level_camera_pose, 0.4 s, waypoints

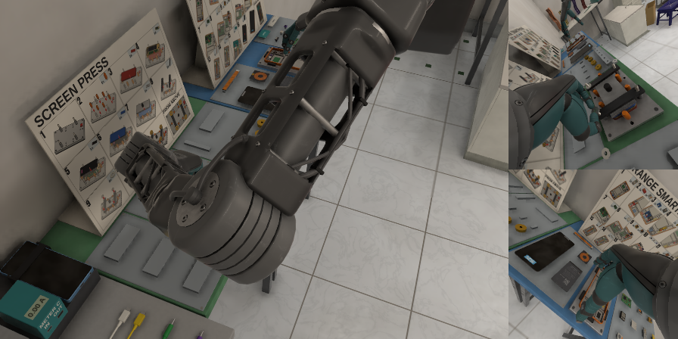R 160 710 1111, 0 100 0, -98 0 21, 96, tips 15 -12 123, 21 106 124, 4 106 125, -13 107 122. L -123 748 623, -1 100 0, -39 -1 -92, 4, tips 18 -32 107, 18 -59 109, 6 -44 67, -10 -41 59. Base. Camera 801, 1 73 68, 100 -2 0
R540678528500600500402500521096t500500500i500500500m500500500r500500500 L469687406499600500461499408004t500500500i500500500m500500500r500500500 B500500500

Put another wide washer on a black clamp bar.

L469688406499600500461499408001t500498499i501504498r500500499
